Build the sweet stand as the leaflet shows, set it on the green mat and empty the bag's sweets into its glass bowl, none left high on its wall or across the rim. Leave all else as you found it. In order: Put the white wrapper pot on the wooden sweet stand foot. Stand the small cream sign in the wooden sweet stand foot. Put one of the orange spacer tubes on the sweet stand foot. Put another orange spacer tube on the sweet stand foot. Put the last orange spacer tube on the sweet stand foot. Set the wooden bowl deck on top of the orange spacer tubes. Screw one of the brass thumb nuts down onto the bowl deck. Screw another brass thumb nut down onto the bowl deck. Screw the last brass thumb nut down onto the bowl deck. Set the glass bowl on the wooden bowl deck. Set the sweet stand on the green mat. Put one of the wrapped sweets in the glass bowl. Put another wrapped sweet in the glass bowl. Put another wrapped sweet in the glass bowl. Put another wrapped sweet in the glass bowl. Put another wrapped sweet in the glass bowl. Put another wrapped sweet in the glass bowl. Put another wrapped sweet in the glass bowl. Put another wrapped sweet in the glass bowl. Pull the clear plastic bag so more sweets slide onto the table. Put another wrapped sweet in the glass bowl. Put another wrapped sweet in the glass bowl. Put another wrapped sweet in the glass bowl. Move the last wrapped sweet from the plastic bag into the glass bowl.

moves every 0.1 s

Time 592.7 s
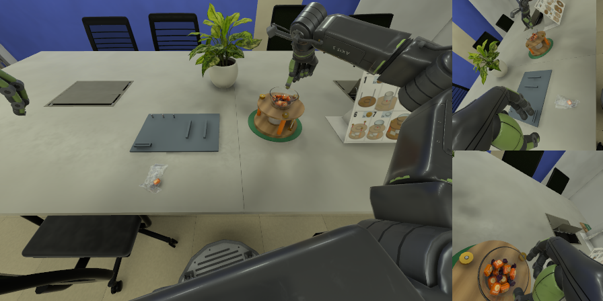C550 R562573396500600500560499580048t518510623i518590626m505555608r490540566l479540559e595535316 L396544308500600500430500429029t515475625i524432625m507431625r490460566l479461559e368534231 E484550

Rt498479500i506515499m502544517
Rt498489498m501525501
Rm500511499
Ri500501500
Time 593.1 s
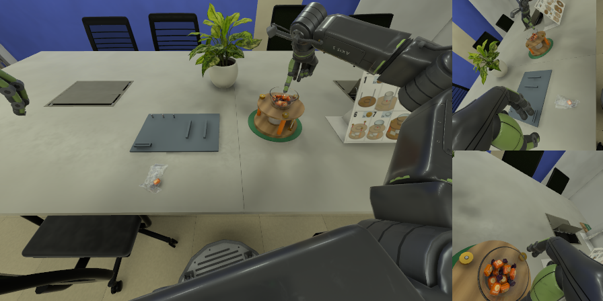C550 R562573396500600500560499580096t515488623i524605625m506603625r490540566l479539560e595535316 L396544308500600500430500429029t515475625i524432625m507431625r490460566l479461559e368534231 E484550

hold
hold
R491491493500499500500t500505501i500495500m500495500
R480484485501498500500
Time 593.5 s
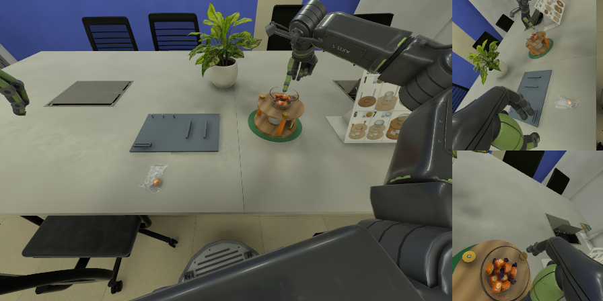C550 R559571394500600501559499581096t515490624i523600626m506604625r490540566l479539560e594535315 L396544308500600500430500429029t515475625i524432625m507431625r490460566l479461559e368534231 E484550

R465484475501496499500t500507501i500496500m500495500
R454490468501494499500t500507501i501501499m500495500e492489502
R447495464502493499500t500507500i501503498m500495500e488489504
R445499462502492499500t500505500i501504498m500495500e483490507
